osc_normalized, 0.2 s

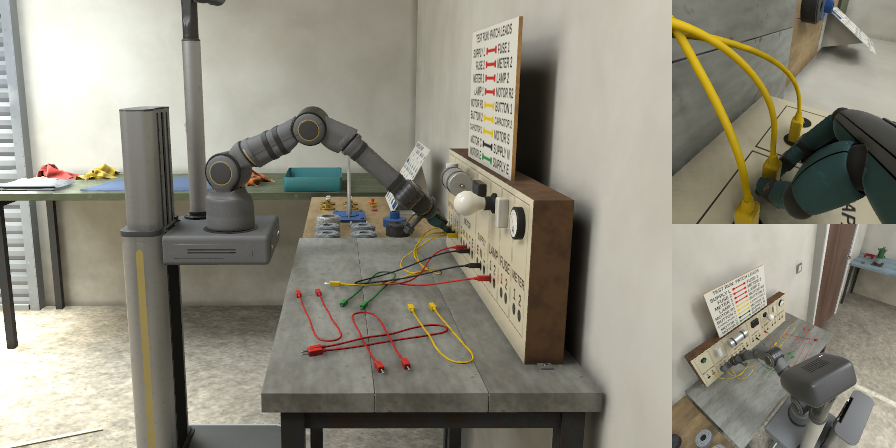R 675 68 80, 79 5 -61, -6 100 0, 0, tips 17 31 104, 14 50 105, 4 34 54. Base. Camera 366 -1823 499, -1 98 -21, 100 1 0

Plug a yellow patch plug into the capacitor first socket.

[-0.019, 0.007, 0.004, 0.000, 0.000, 0.000, 1.00, 0.000, 0.000, 0.000, 0.000, 0.000, 0.000, 0.000, 0.000, 0.000, 0.000, 0.000, 0.000]
